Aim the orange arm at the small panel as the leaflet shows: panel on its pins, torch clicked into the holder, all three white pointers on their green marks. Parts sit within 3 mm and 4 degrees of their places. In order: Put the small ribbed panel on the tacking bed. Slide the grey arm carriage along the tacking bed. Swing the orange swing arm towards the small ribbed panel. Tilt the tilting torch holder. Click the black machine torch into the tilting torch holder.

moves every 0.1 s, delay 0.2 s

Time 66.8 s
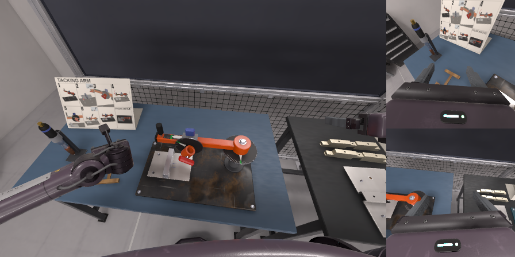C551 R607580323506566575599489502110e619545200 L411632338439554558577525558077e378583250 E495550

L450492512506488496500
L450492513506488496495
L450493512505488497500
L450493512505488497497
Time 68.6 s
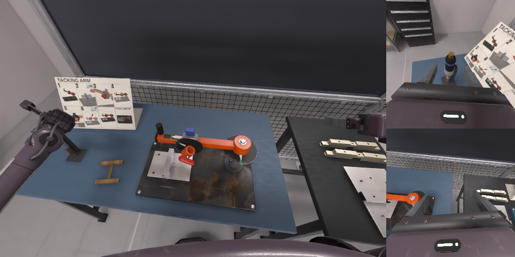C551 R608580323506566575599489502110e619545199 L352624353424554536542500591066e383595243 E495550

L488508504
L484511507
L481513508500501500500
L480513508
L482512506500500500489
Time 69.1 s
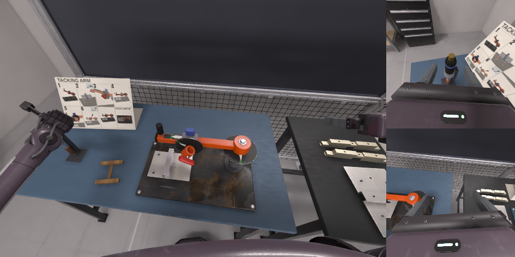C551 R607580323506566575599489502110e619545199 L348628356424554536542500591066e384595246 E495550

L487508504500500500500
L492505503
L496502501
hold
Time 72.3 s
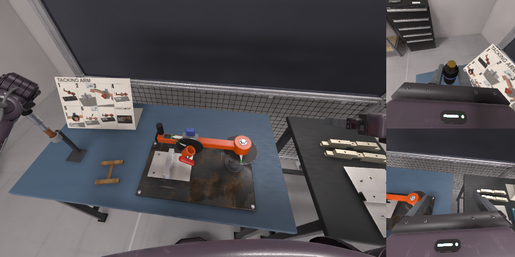C551 R608580323506566575599489502110e620545199 L339595359424555535543501590034e385592253 E495550

L538474494499510503500
L551491493498513504500
L556499492497514504500
L556500492496515504500
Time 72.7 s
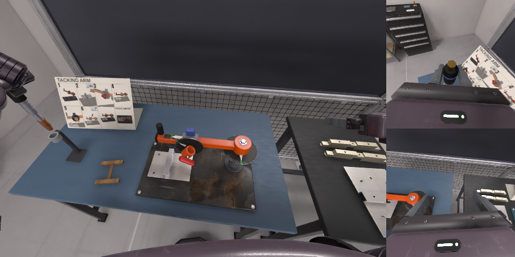C551 R608580323506566575599489502110e619545199 L352580358427554543553504585034e388594256 E495550

L556501493496515504500e512517492
L556501493497515504500e511514492
L557502492497515504500e513513496
L556501491497514504500e514513500
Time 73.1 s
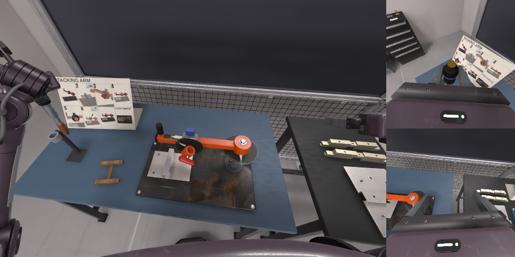C551 R608580323506566575599489502110e619545199 L376580355436552556570512570034e394602253 E495550

L556501492497515504500
L556501492497515504500
L557501492497515504500
L557501492496515504500
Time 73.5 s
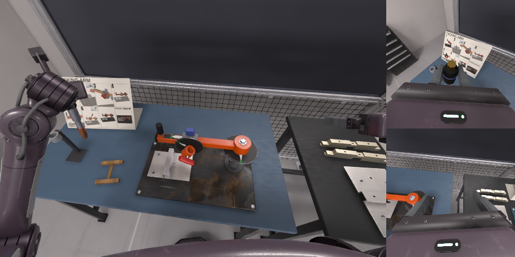C551 R607580323506566575599489502110e619545199 L401581351446552567583520552034e400608252 E495550

L556501492496515504500
L556501492497515504500
L557502491497515503500
L557501490497515503500
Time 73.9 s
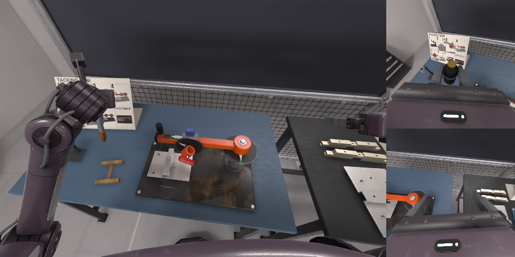C551 R607580323506566575599489501110e619545199 L426581348459553574591528531034e408612255 E495550

L556501490497515504500
L556501491497515504500
L556501491497515504500
L555501490496515504500
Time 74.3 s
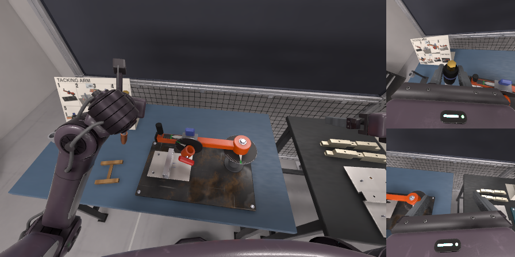C551 R607580323506566575599489501110e619545199 L451582344473555579594534508034e416614260 E495550

L556501490496515504500
L555501490497515504500
L555501489497515504500e525497511
L554500489497515503500
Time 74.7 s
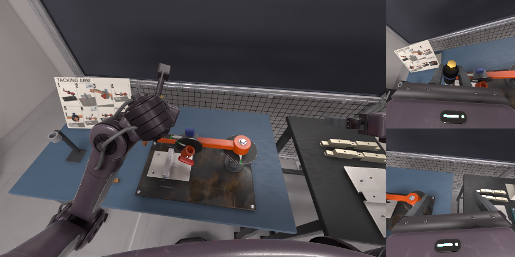C551 R607580323506566575599489501110e619545199 L476583340488558580591540485034e428615266 E495550

L554500489497515503500
L555501489497515504500
L554501489497515504500
L551503490497514504500
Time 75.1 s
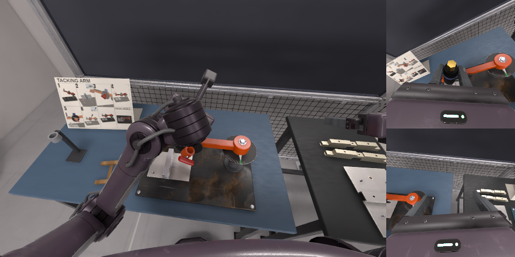C551 R607580323506566575599489502110e619545199 L501584336503562578582543463034e441614270 E495550

L543511495498511503500
L532518500498508502500
L518518503
L507513503500501500500
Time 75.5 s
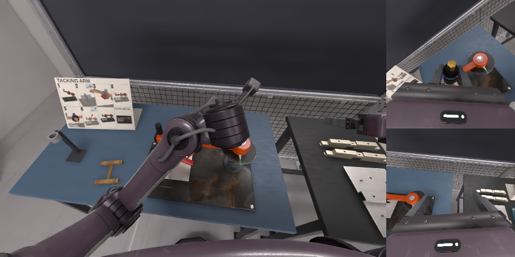C551 R607580323506566575599489501110e618545199 L523589334514566574571545447034e452611273 E495550

L500506501
hold
hold
hold
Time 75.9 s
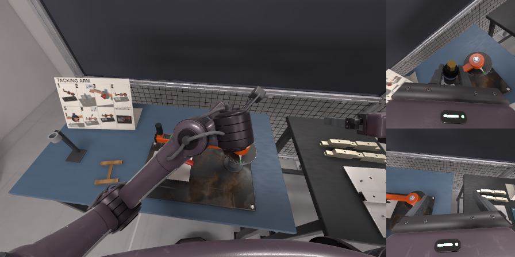C551 R607580323506566575599489502110e619545199 L527594335515566573570545445034e451611274 E495550

hold
hold
hold
hold
hold
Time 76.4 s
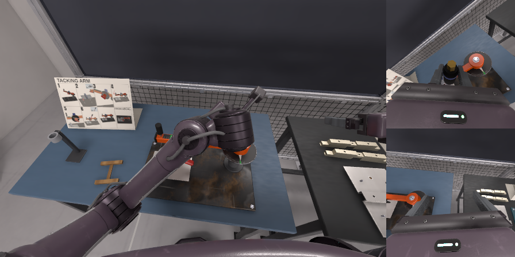C551 R607580323506566575599489502110e618545199 L527594335515566573570545445034e451611274 E495550

L498498498
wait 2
L494507499501500501500
L488516499
L482525500
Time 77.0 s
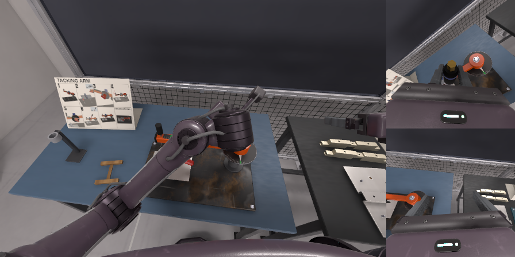C551 R607580323506566575599489502110e618545199 L526594335515566573570545445034e451611274 E495550

L479530501
L478532501
L479531500
L481529500
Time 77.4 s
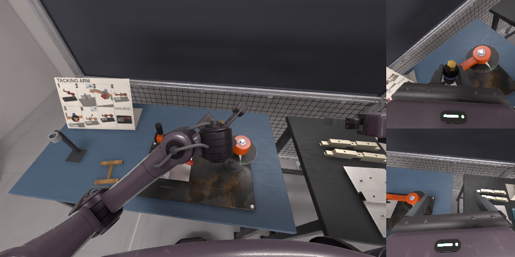C551 R607580323506566575599489502110e618545199 L519607336515566574570545445034e439613272 E495550

L483527501
L484524500
L484523500
L484522500
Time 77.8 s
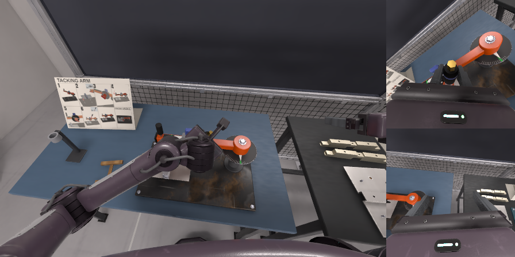C551 R607580323506566575599489502110e619545199 L511620337515566574570545445034e423609272 E495550

L485521500e478486503
L488518499500500500500e483488502
L491514499e489488505
L495511499500500499500
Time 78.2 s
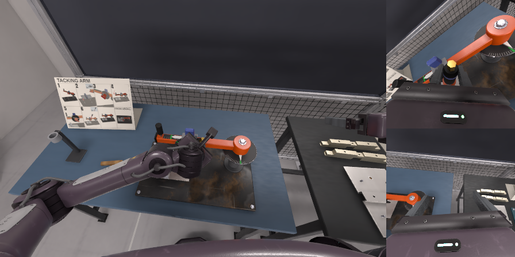C551 R607580323506566575599489502110e619545199 L505631338515566574570545445034e412602274 E495550

L498510498500500498500
L498514498499500498500
L497516498
L497517497497500499500
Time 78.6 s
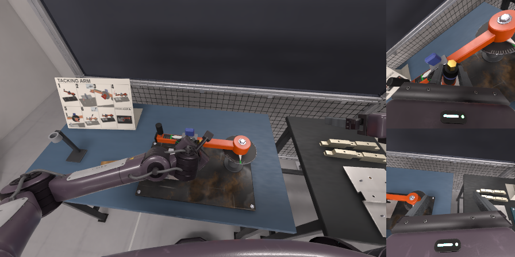C551 R607580323506566575599489501110e618545200 L504634339517564575571544446035e407597278 E495550

hold
hold
hold
L497509497496500502500
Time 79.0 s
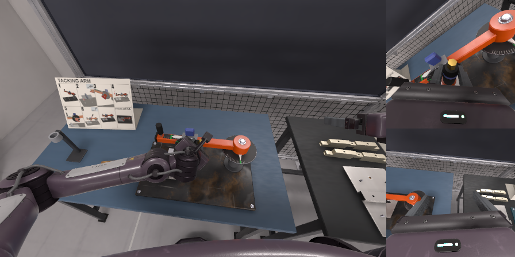C551 R607581324506566575599489501110e619545201 L504634339517563576572545447035e406594280 E495550

L496504497497500504500
L497498497
L497493497
L497493497499500501500
